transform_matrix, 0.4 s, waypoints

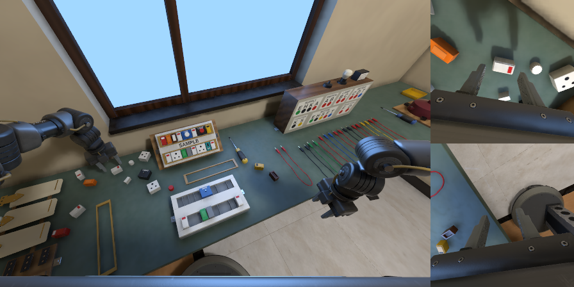R 341 -386 121, 0 0 -100, -99 -11 0, 50. L 565 508 61, 0 0 -100, 61 -79 0, 60. Base. Head 0 48. Camera 129 0 706, 67 0 -74, 0 -100 0
right matrix: 0.109 -0.994 0.000 0.341 -0.994 -0.109 -0.001 -0.386 0.001 0.000 -1.000 0.121; gripper: 0.050
left matrix: 0.791 0.612 -0.001 0.565 0.612 -0.791 -0.004 0.508 -0.003 0.003 -1.000 0.061; gripper: 0.060
base: 0.000 0.000 0.000
head: 0.001 0.837

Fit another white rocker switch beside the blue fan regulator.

right matrix: 0.107 -0.994 0.000 0.342 -0.994 -0.107 -0.002 -0.386 0.002 0.000 -1.000 0.121
left matrix: 0.787 0.617 -0.001 0.567 0.617 -0.787 -0.003 0.506 -0.003 0.002 -1.000 0.030
head: 0.000 0.837
